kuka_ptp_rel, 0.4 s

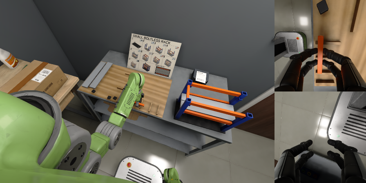R joints -20 -9 -11 53 151 45 95, 158 -220 516, -1 -21 -98, -31 93 -19, 40, tips 18 -28 147, 18 28 147, -18 28 147, -18 -28 147. L joints -3 -7 44 67 134 129 -44, 497 173 880, 1 0 -100, 100 -1 1, 8, tips 19 12 146, 18 -13 146, -18 -13 146, -18 12 146. Torso joints 789. Base. Head 20 55. Camera 100 25 1625, 54 20 -82, 34 -94 0

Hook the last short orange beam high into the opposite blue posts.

R: PTP_REL {A1 0.14, A2 0.06, A3 -0.01, A4 -0.07, A5 0.01, A6 -0.03, A7 -0.13}
R: GRIP(39.8)
L: PTP_REL {A1 -4.19, A2 -0.39, A3 12.53, A4 -4.24, A5 -10.09, A6 14.18, A7 -12.81}
L: GRIP(0.0)
